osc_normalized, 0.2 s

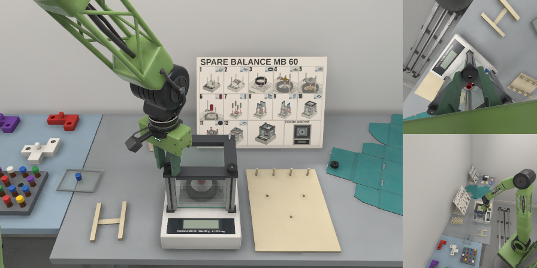R 565 32 204, 0 0 -100, -3 100 0, 33. Base. Camera 130 -398 814, 61 47 -64, 60 -80 -1

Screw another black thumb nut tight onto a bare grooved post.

[0.000, 0.000, 0.000, 0.001, 0.000, 0.489, 0.37, 0.000, 0.000, 0.000]
